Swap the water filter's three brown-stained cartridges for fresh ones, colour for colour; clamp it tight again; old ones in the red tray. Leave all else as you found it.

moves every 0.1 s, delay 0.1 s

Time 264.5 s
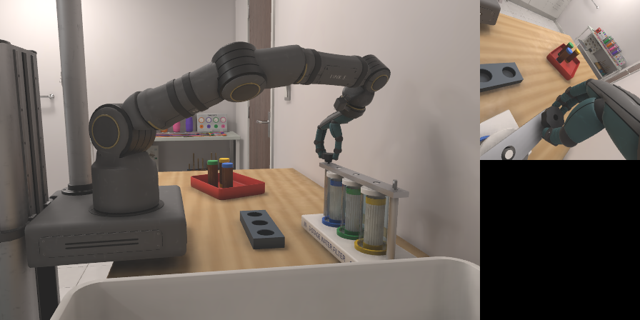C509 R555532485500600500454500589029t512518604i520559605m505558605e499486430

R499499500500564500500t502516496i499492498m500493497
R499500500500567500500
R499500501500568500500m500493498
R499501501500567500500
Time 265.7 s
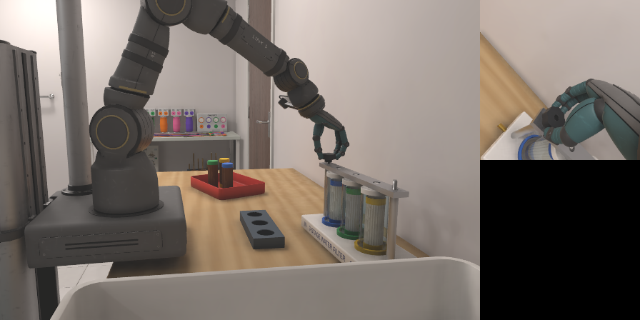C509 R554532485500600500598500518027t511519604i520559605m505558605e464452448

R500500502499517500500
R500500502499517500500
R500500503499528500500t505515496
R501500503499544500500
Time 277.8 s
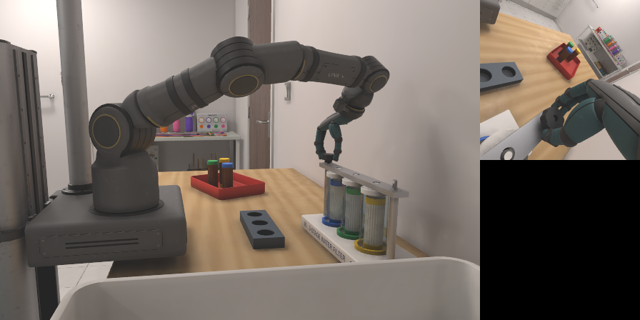C509 R555533485500600499459500591028t512517604i520557606m505557604e496481429

R499499500500563500500
R499499501501567500500t504517496
R499500501501568500500i498492498
R499501501500568500500
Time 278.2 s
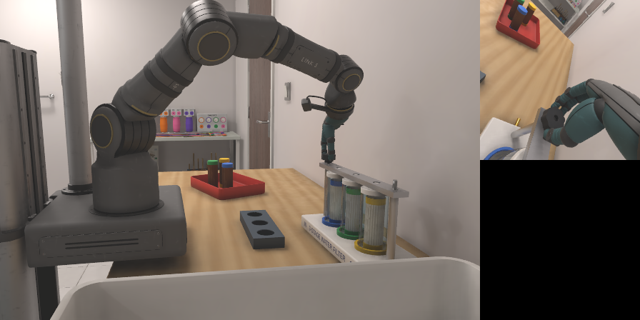C509 R555533485500600499522501598027t510517604i521557606m505557605e484468425

R499501501500563500500
R499500501500557499500
R499500501500552499500
R499499501500549500500t507516497
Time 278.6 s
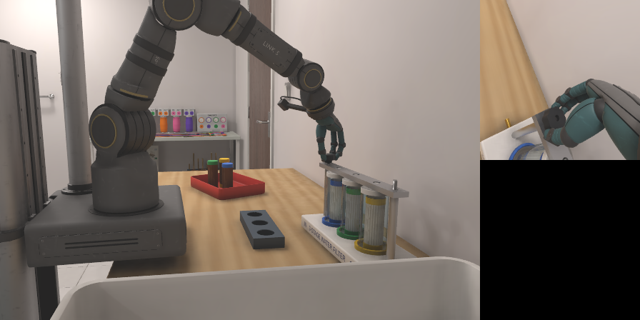C509 R555533485499600499584501554027t509518604i520557606m505557605e469454440

R499499502500548500500
R499500502499552500500
R500500502499559499500t507515497m500493498
R500500502498565499500e520514528
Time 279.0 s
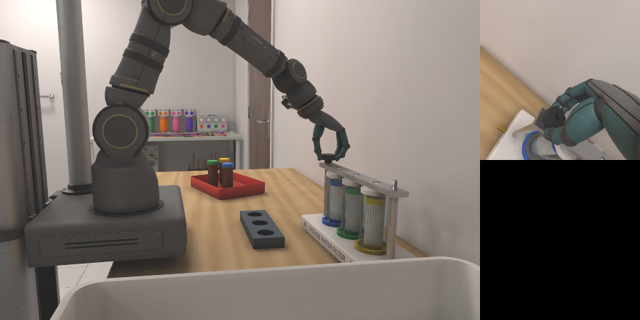C509 R554533485498600501600502497027t511519604i520559606m505558605e464452452

R500499502498568499500i498489497
R500499502498569499500
R500500502498568500500
R500500502499568500500
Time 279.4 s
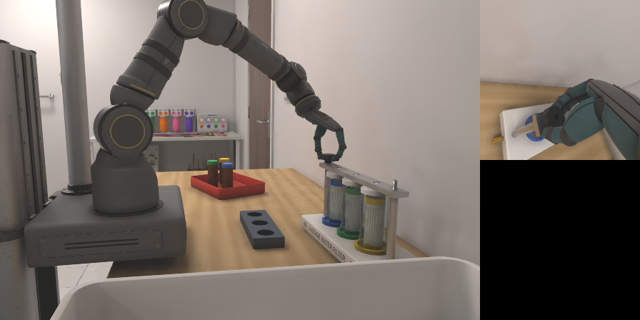C509 R554533484500600501568501427027t512518605i520558606m505558605e472458462

R500500502499568500500
R500500502499556500500
R500500502499534501500
hold
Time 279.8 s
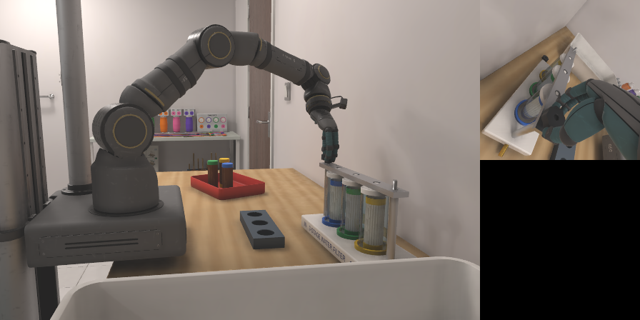C509 R554533485501600500495500400027t512518605i520558606m505558605e486473472

hold
hold
hold
R501499501500498500500t502508499i500495499m500497499
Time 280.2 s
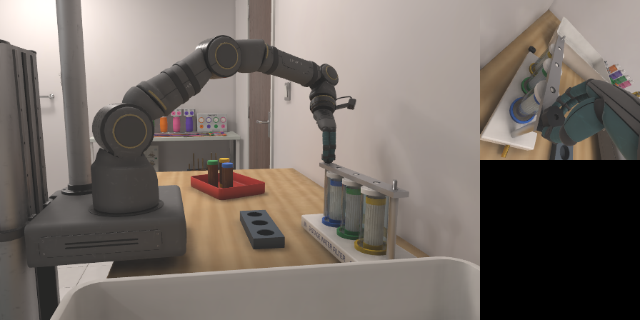C509 R554533485500600500483500401027t513518605i520559606m505558605e488476473

R501499501500495500500t499500500i500499500m500499500
R501500501500486500500t500499500i500501500m500501500
R501500500499476500500t500498500i500501500m500502500
R501499500499460500500t501498500i500502500m500502500
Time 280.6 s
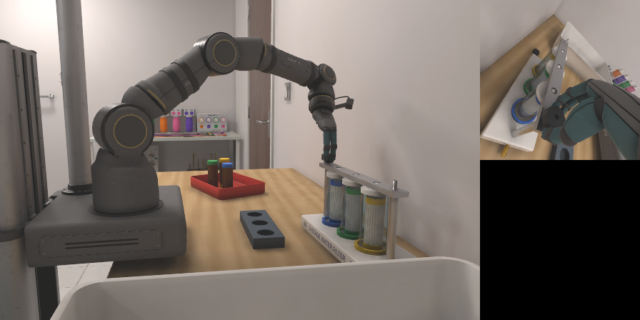C509 R554533485500600500492500400030t512517605i520561606m505559605e487474473

R501499499500445501500t501497500i500502500m500502500
R501499499500435501500t500497500i499504500m500504500
R501499499500432500500
R500500500500432500500t500499500i500502500
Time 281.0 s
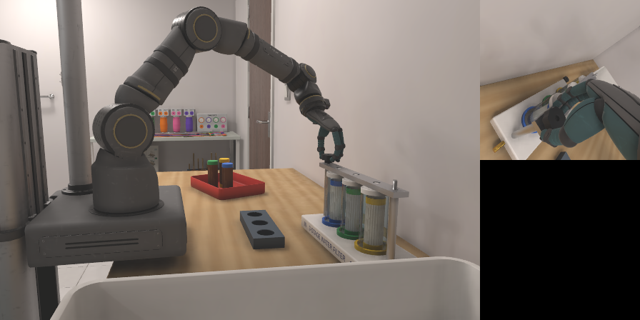C509 R555533485499600500554500416037t513514605i520564606m505563605e477462467

R500500500500433500500
R500500500500436500500t500501500i501500500
R500500500501441500500
R501500500501445500500
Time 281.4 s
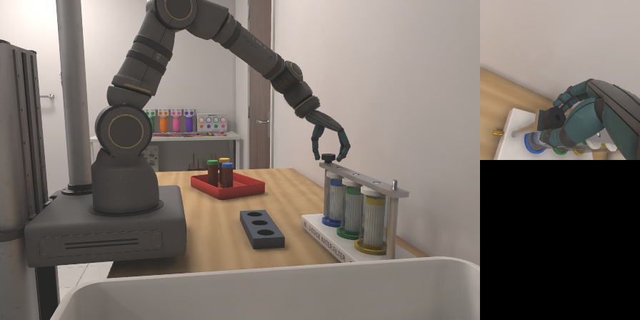C509 R554533485499600499598501480038t513514605i520565606m505564605e466453456

R502500500501449500500
R503500500501451500500e514504464
R503500500501448500500
R503498501502442501500
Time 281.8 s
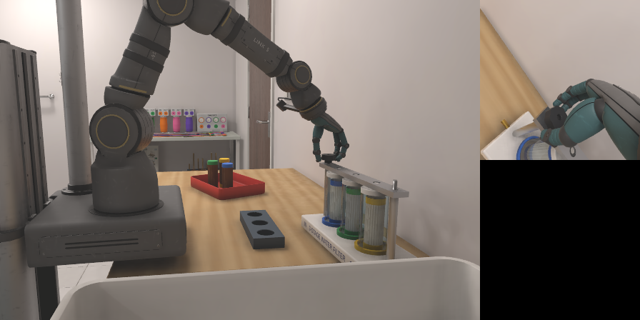C509 R554534485499600498591502541038t513514605i520565606m505564605e466452447

R502496501503436501500
R502496501503433501500
R501497500503432500500
R501498500502432501500
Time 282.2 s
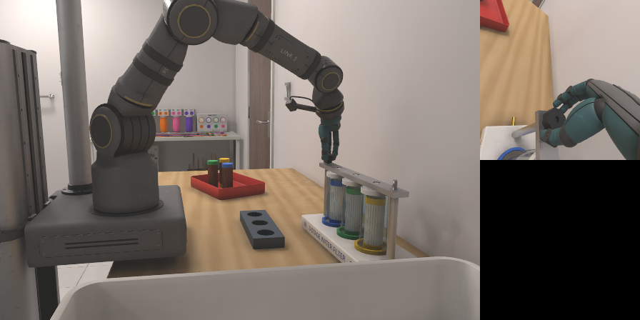C509 R554533485500600498538502593038t513514605i520565606m505564605e478461429

R500500500501432501500i500499499
R500501500501432501500
R499502500501446502500
R499501500500468502500
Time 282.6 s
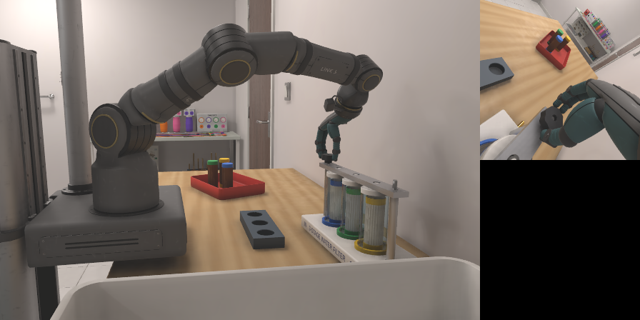C509 R555533486501600500458501591037t513514605i520564605m505564605e495479429

hold
R499500499
hold
Rt500501500
R500500500500501500500t500506500i500496501m500495500
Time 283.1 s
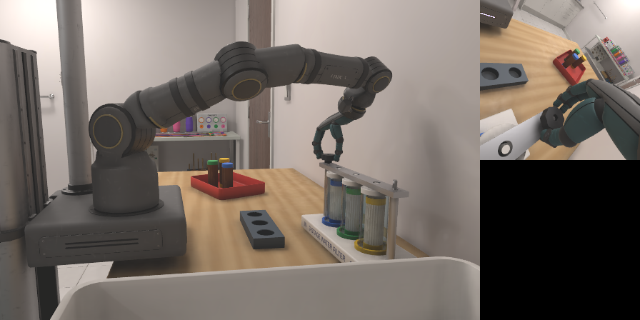C509 R554533485500600500442500582037t513514605i520564605m505564605e500486436

R500499500500502500500
R499499500500503500500t500501500i500495500m500495500
R499499500500504500500i500494499m500495500
R499500500500509500500t500503499i500498499m500499500
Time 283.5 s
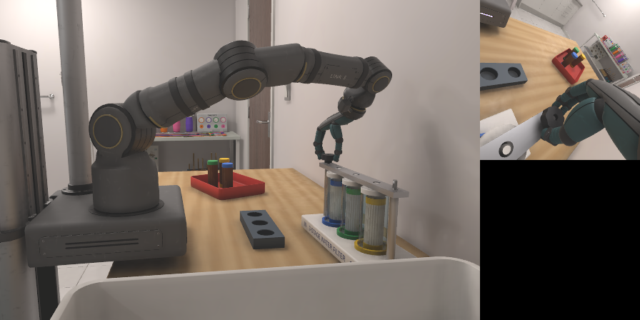C509 R554533485500600500444500583031t513515605i520559606m505559605e500485435

R500500499500517500500t500510498i499497499m500499499
R500500499500531500500t501515497i499495499m500497498
R500499500500548500500t502516497i499493499m500496498
R499499500500560500500t503513498i499494499m500497499
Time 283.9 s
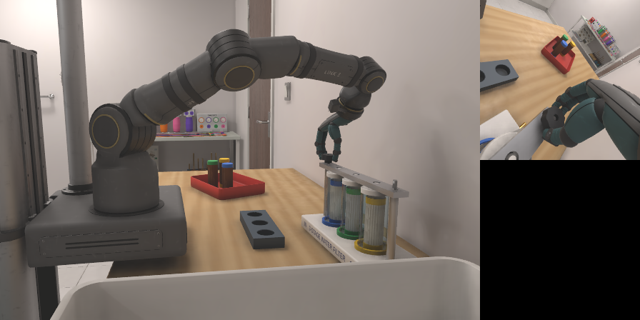C509 R555533485500600499467501594028t511517604i520558605m505557604e497481431

R499499500501566500500
R499499500501568500500t504514497
R499500501500569500500t505516497i499494498m500496499
R499501501499565500500t506517496i499493498
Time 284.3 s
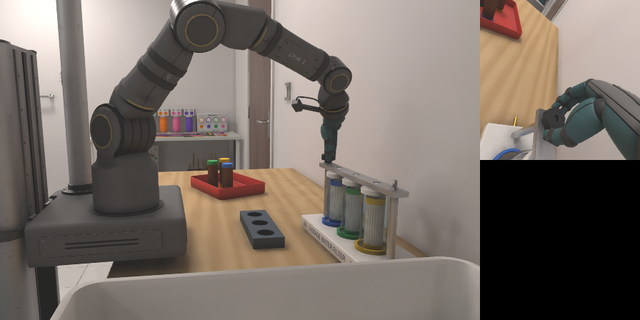C509 R555533485499600500544501590028t510517604i520558605m505557604e481465427

R499500501499559499500m500495498
R499500501500553499500
R499499501500550499500i499492498
R499499502500549499500
